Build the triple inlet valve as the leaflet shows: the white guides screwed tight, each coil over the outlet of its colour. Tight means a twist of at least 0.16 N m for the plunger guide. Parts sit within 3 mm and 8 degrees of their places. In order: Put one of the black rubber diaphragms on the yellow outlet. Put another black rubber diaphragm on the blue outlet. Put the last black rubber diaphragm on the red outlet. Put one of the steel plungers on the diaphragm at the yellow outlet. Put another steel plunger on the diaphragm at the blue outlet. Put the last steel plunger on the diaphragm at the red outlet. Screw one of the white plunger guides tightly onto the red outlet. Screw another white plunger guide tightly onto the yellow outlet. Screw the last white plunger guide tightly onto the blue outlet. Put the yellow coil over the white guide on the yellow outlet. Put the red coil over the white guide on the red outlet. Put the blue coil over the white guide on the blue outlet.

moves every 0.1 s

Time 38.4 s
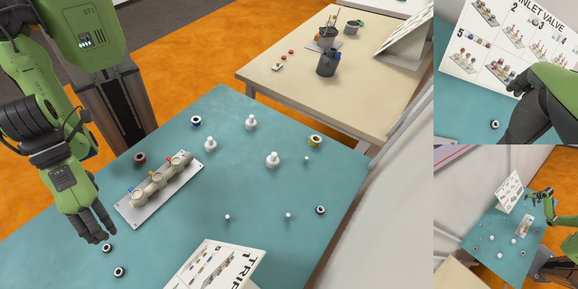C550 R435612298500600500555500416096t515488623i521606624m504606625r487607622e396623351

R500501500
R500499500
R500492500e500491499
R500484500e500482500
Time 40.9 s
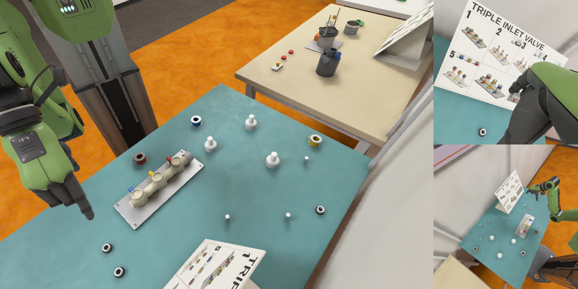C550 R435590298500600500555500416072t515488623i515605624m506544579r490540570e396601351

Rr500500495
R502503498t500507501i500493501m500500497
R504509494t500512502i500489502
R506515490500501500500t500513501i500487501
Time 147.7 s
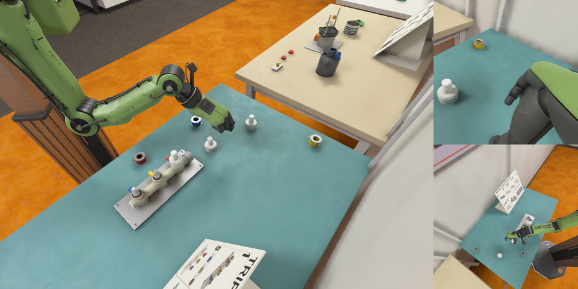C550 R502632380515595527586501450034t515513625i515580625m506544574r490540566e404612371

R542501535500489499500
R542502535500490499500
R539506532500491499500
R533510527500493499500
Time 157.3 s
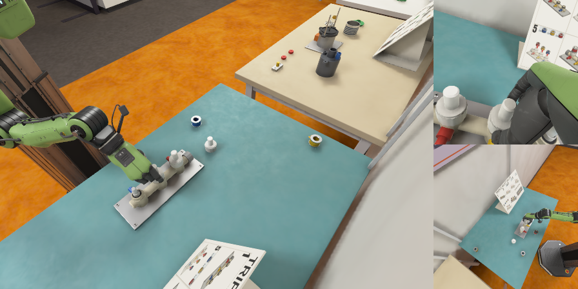C550 R451639336524595518565498424022t514521624i515571625m506545563r490543556e351611358

R500505501
hold
R499503500500500500500
hold
hold
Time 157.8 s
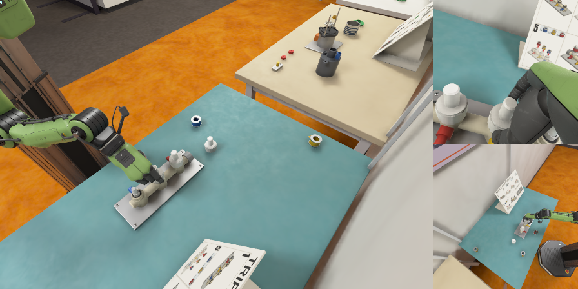C550 R451640336524595518565498424021t514522624i515572625m506545563r490543556e351611358

R500501500
hold
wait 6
Rt502516496i502483496
R501502500499499501500t501508499i501492499
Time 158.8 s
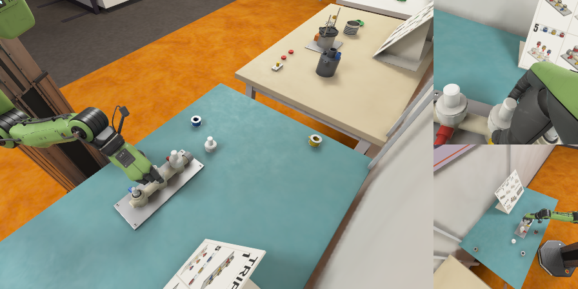C550 R451640336524595518566498425021t514522624i515572625m506545563r490543556e351611358

R501502500498497502500t500499500i500501500
R502502500498497503500t500498500i500502500
R503502499498497503500t499497500i500503500
R503501499497496503500t500497500i500503500
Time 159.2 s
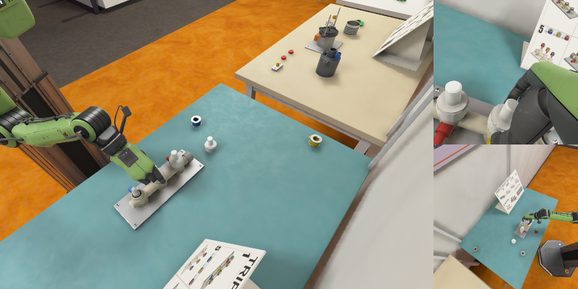C550 R452640336520597516569499427026t514519625i515574625m506545563r490543556e353611358

R503500499497496503500t500492500i500508500m500499503r500499503
R503500499498497503500t500483499i500515500m500499507r500499505
R503500499498497503500t500484499i500514500m500498507r500499505
R503500498497496503500t501492500m500500504r500499505
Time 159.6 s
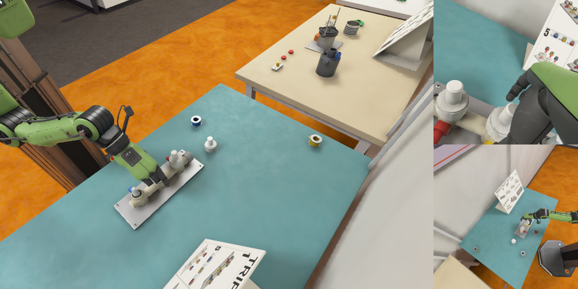C550 R453640336513598514573500432050t514502624i515590626m506543569r490542561e356610358

R504500498497496502500m500500504r500499504
R504501499498496502500m500500505r500499504
R505501499498496502500t500501500m500501505
R514500499499497502500m500501502
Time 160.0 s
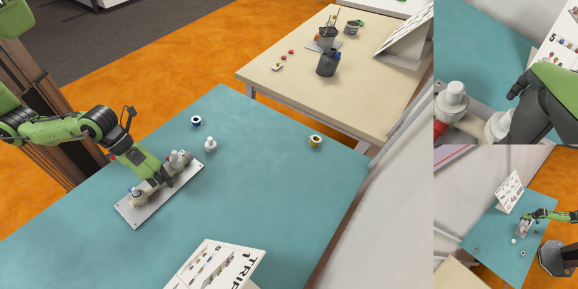C550 R455640335509599511577500436050t515502624i515592625m506543575r490541566e359609358

R524500499500497501500
R525501497
R521500492500500499500t500506501
R513500483499503499500t497508501
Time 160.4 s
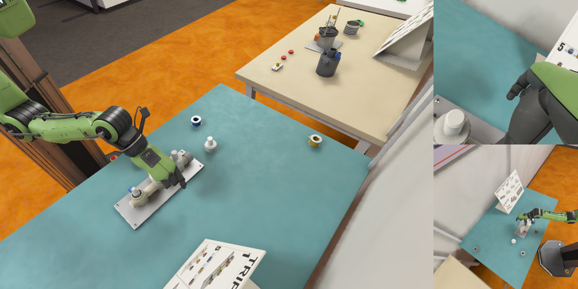C550 R464640333509599511577500437056t521497624i515592625m506544575r490541566e368605358

R505501478500505500500t494510501
R494502478500506500500
R485503481499506500500t487504500
R479503489499505500500t487499499
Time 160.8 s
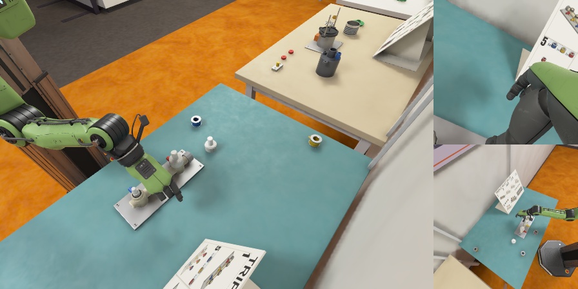C550 R462639324510599510571500430041t516511625i515592625m506544575r490541566e368603353

R478503498500503501500t490495499
R481503509500500501500t495491499
R487502516500497500500t499491499
R496502520500494500500t503492499
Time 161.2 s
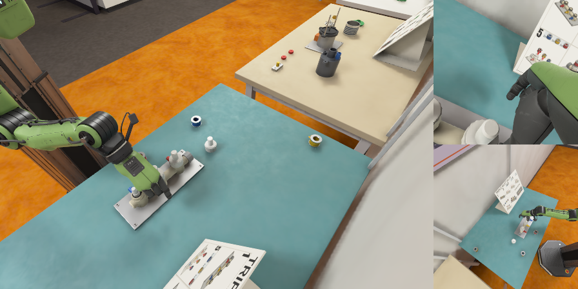C550 R455640327510599510571500430047t506506624i515592625m506544575r490541566e361607354

R505501521500493500500t506493500
R513501518500493500500t508496500
R519501512500495500500t510500501
R522500502t510503501
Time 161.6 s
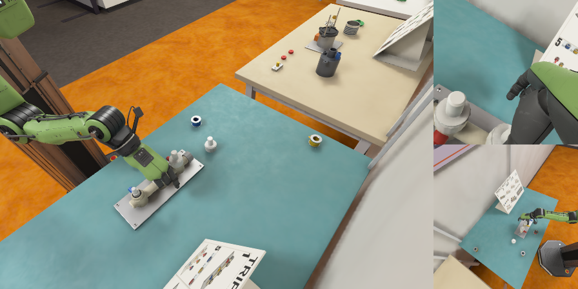C550 R460640335508599511578501438058t514494623i515592625m506544575r490541566e364607358

R521500492t507507501
R515501484500503499500t502508501
R506501478500505499500t497508501
R495501478500506500500t493508501
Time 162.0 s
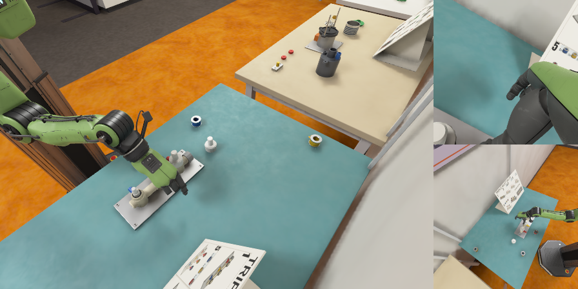C550 R465640328510599510575500434049t525504625i515592625m506544575r490541566e370604356

R486502480500507500500
R480503488500505500500t489499500
R477504497499503501500t488494499
R480504508500500501500t489489499
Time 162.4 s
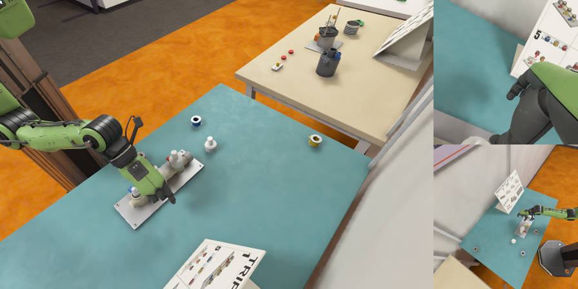C550 R457640324510599510570500428039t512514624i515592625m506544575r490541566e364605352

R486502517500497500500t494485499
R495502522500494500500t500486499
R505502522500493500500t504489499
R514501519500493500500t507493500
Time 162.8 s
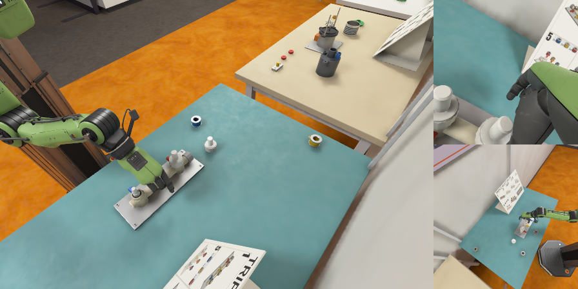C550 R456640331509599510575500434055t506498623i515592625m506544575r490541566e361608356

R519500514500494500500t509499500
R522500504t510502501
R522500493t507505501
R516501483500503500500t503507501
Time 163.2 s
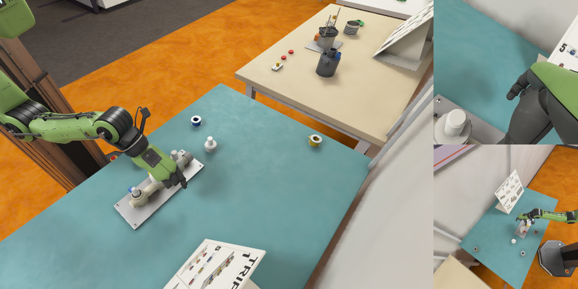C550 R465640333508599511578500438057t520496624i515592625m506544575r490541566e369605358

R507501475500506500500t499508501
R495501473500508499500t496507500
R485502476500508500500t492505500
R476503486500506500500t490501500
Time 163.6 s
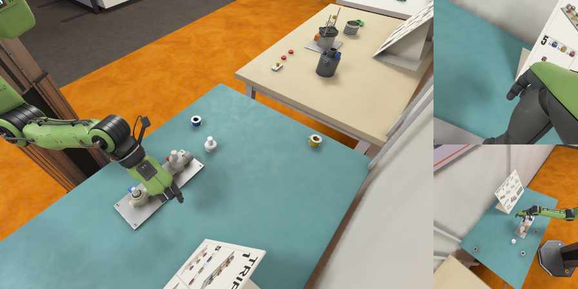C550 R463640324510599510571500430046t522507624i515592625m506544575r490541566e369603353

R473502496499504500500t491497500
R477503509500500501500t493494500
R485501519500496500500t497492500
R497501524500493500500t501493500
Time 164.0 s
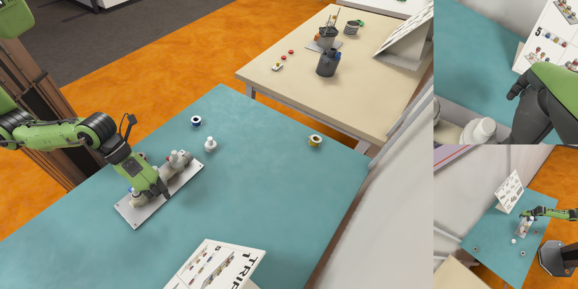C550 R454640328510599510572500431049t509504624i515592625m506544575r490541566e360607353

R505502524500492500500t503495500
R506501515500495500500t505497500
Rt507500500
Rt505502500
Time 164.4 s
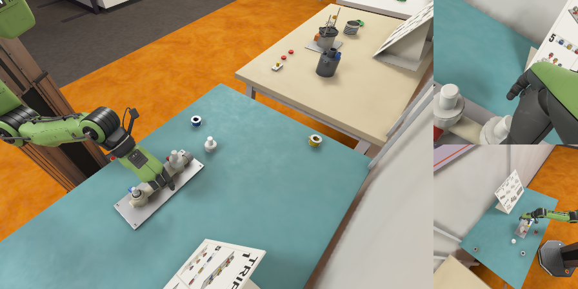C550 R456640333509599510576500435054t514498624i515592625m506544575r490541566e361608357

Rt504503500
R502501501t503504500
R511501505500498500500
R520501508500496500500t502504500
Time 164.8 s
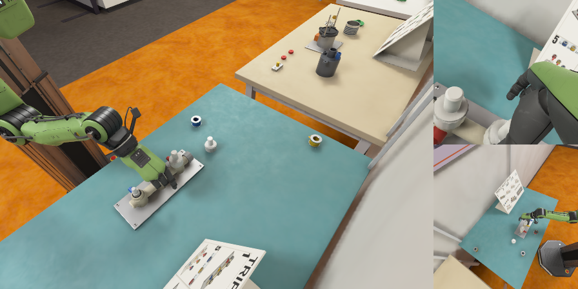C550 R458640335509599511578500437054t517499624i515592625m506544575r490541566e362608358

R523501502500497500500t501505501
R522501492500500500500t499505501
R515501482500503500500t498506501
R506501476500506500500t496506500
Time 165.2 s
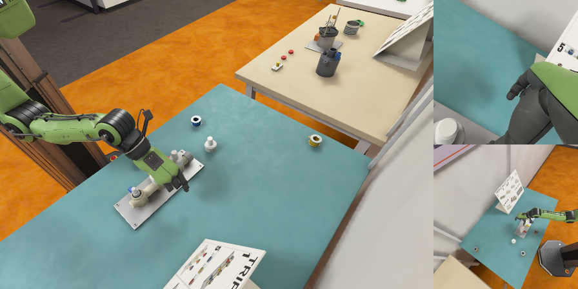C550 R466640330509599511577500436050t520503625i515592625m506544575r490541566e370604357

R495501474500507500500
R485502477499508500500t493501500
R477502486500506500500t495499500
R474501497500505500500t497497500
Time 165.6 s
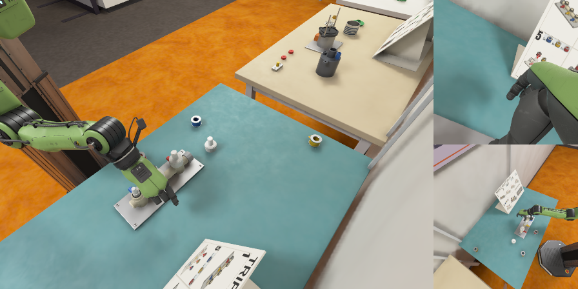C550 R459640322510599510569500428044t513509625i515592625m506544575r490541566e366604352

R478501508501503499500t499495499
R484501516502501497500t501494500
R494502521504501496500t502493500
R502502522505501496500t504494500
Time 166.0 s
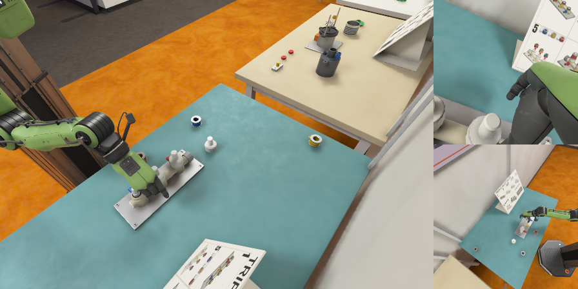C550 R453641329515598513568500426052t510501624i515592625m506544575r490541566e358608354

R502501516505502496500t506497500
R498501510504504495500t506500500
R494501507504504495500t502502500
R492501507504504496500
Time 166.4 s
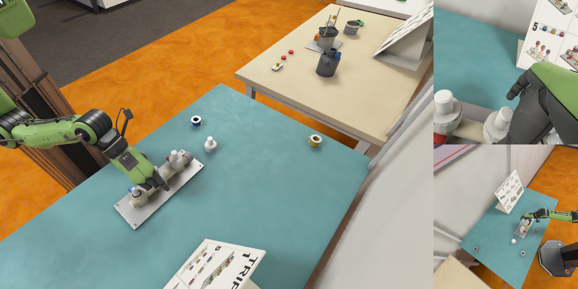C550 R453640334523596518564499423052t516501624i515592625m506544575r490541566e354610357

R493501507t498502500
R496501506t499501500
R498502504500499500500
hold
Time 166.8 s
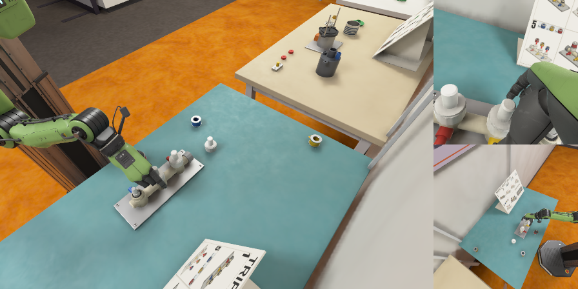C550 R451640336524595519563500423051t515502624i515592625m506544575r490541566e352611358

hold
hold
Rt500506500i500496500
hold
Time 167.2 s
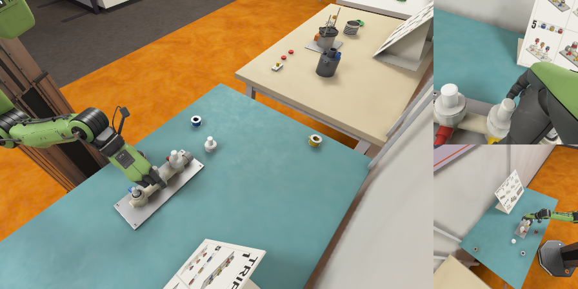C550 R451640336524595519563500423047t515505624i515589625m506544575r490541566e351611358

Rt500506500i500496500
Rt500505500i500495500
Rt500505500
Rt500505500i500495500
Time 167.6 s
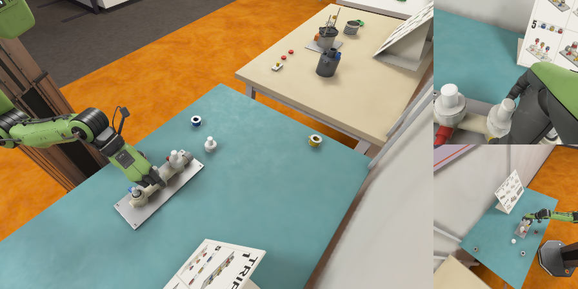C550 R451640336524595519563500423038t515511624i515584625m506544575r490541566e351611358

Rt500504500i500495500
Rt500503500i500495500
Rt500503500i500495500
Rt500503500i500495500
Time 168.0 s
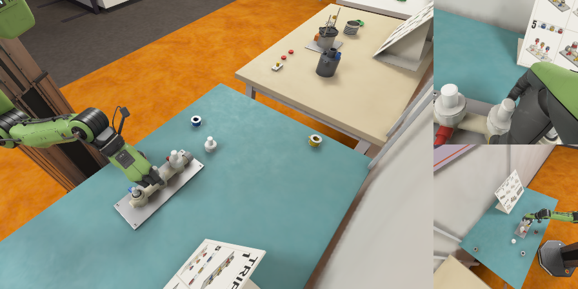C550 R451640336524595519563500423030t515515624i515578625m506544575r490541566e351611358

Rt500503500i500495500
Rt500504500i500495500
Rt500504500i500495500
Rt500504500i500499500
